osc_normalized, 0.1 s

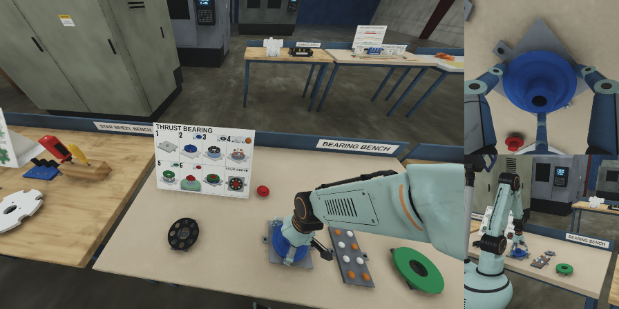R 287 104 27, 0 0 -100, -44 90 0, 114, tips 0 -69 147, 56 31 147, -54 31 147. Base. Camera 52 236 632, 67 22 -70, 31 -95 0

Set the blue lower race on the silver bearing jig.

[0.000, 0.000, -0.003, 0.000, 0.000, 0.000, -0.40, 0.000, -0.028, -0.002, 0.039, 0.020, 0.002, -0.039, 0.018, 0.001, 0.000, 0.000, 0.000]
